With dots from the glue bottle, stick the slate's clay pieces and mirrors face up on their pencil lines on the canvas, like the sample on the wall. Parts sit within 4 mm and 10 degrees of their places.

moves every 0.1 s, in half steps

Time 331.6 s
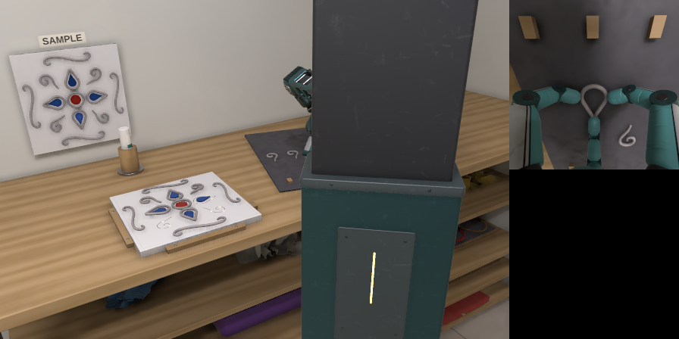C523 R543626559500600500404500529046t500468637i527516636m473516637e547554503

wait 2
Rt500504500i496497500m504498500
hold
Ri496497500m504498500
Rt500502499i498499499m502499499
Rt500504498i495497497m504498497
hold
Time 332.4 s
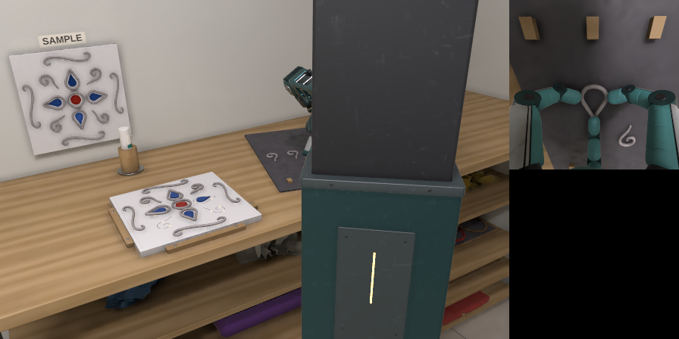C523 R543626559500600500404500529043t500470637i526515637m474515637e547554503

hold
hold
R500488500
R498476499
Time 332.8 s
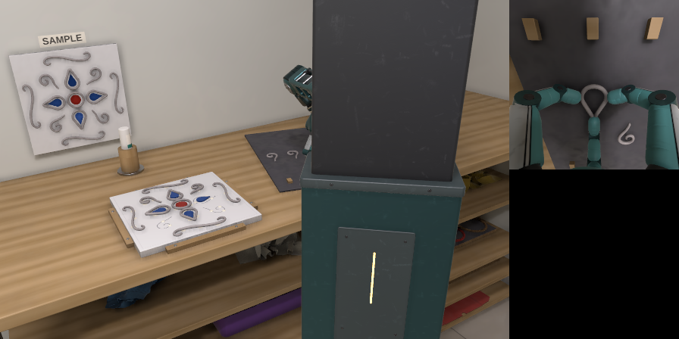C523 R543625559500600500404500529043t500470637i526515637m474515636e547554502

R490466497510502501500
R478460491523508505500
R456458480543516516500
R433458466555524526500
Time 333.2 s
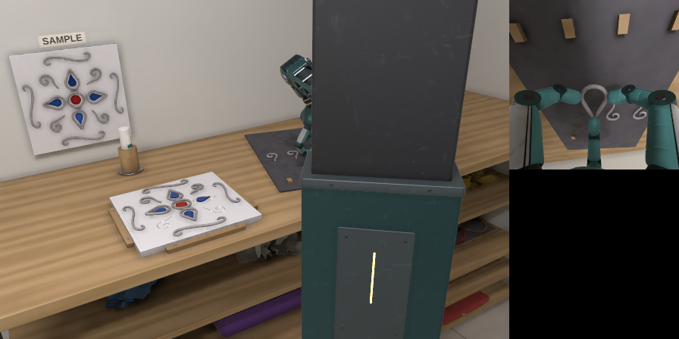C523 R536616556493597524408485535043t500470637i526515637m474515636e549558491

R412466453545532537500
R398480446528536545500
R392490444510538547500
R389496441495536549500
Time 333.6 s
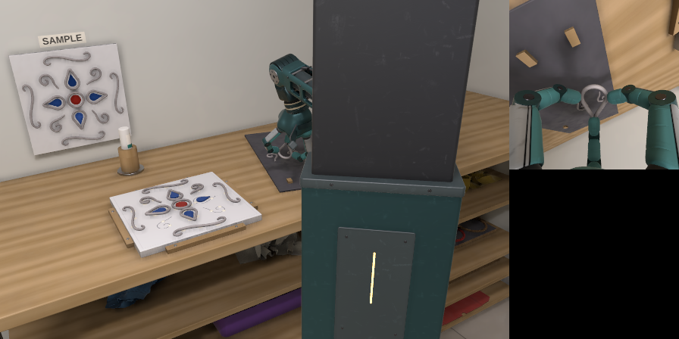C523 R513611545475586545430452553043t500470637i526515637m474515636e554561476

R392498436481534546500
R394500430470534541500
R398502425462536532500
R399506421455538521500
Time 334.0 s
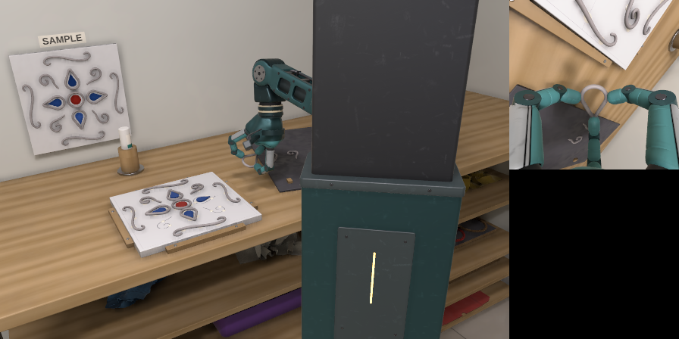C523 R491611530463586535462451578043t500470637i526515637m474515636e552561476

R402510418449540507500
R407516417446542491500
R417522425450540473500
R429526433457536459500
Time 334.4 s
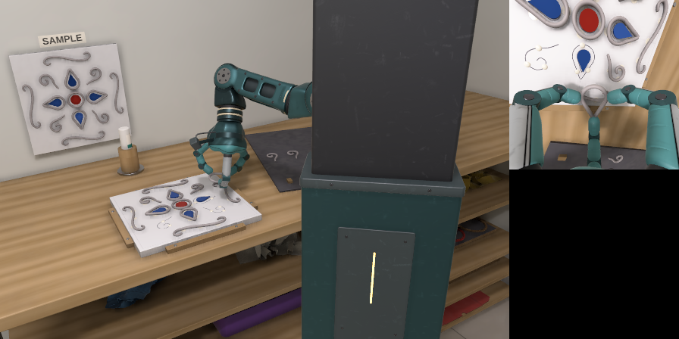C523 R473616512482598511486486598043t500470637i526515637m474515636e538558484

R446526447469528460500
R463522459481522473500
R479520472492514487500
R490516484497508497500
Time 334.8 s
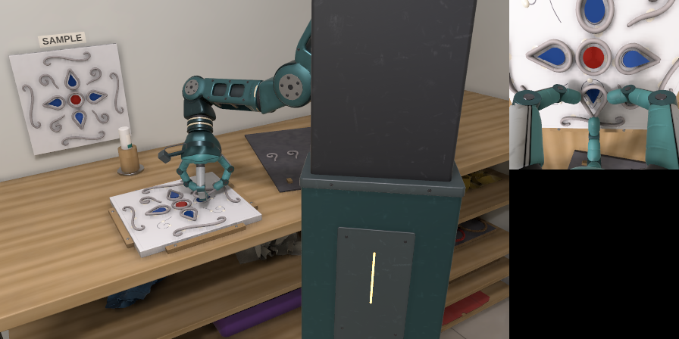C523 R466621504501600500499500600043t500470637i526515637m474515636e522551490

R497510495
hold
R498500499
hold
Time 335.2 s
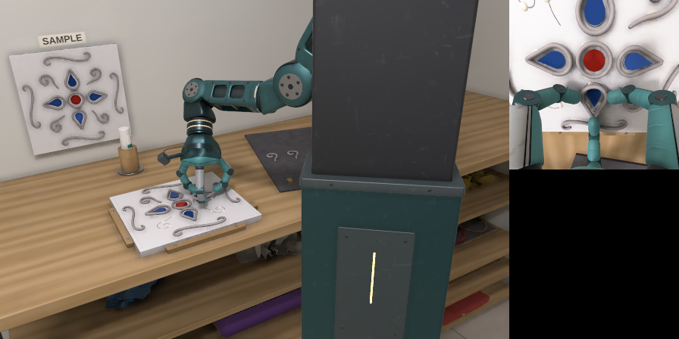C523 R465622503500600500500500600043t500470637i526515637m474515636e522551489

R500500500
R500506500
R500512500
R499512502
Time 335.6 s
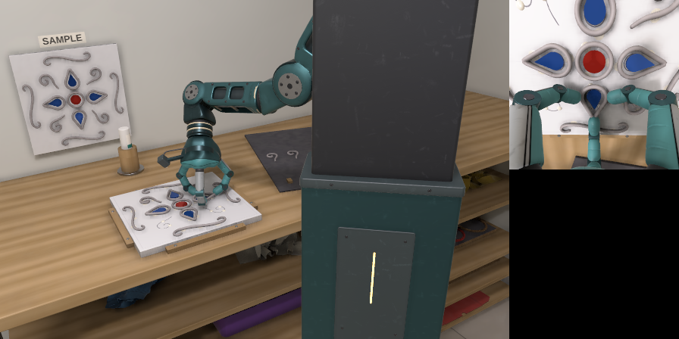C523 R465623503500600500500500600043t500470637i526515637m474515636e522550490

R499510502
hold
hold
hold
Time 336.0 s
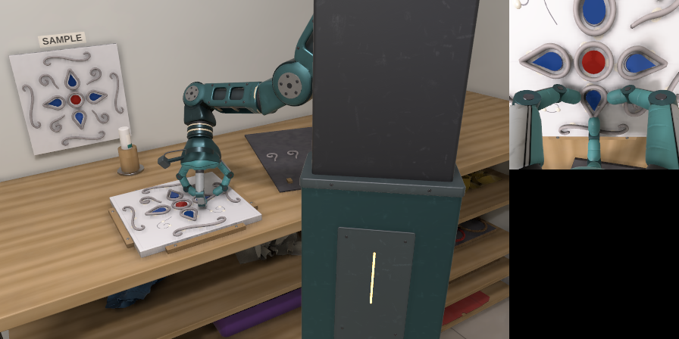C523 R465624504499600500500500600043t500470637i526515636m474515636e521550490

R502500501
R502498501
R500498500t500505497i496497498m503498499
hold
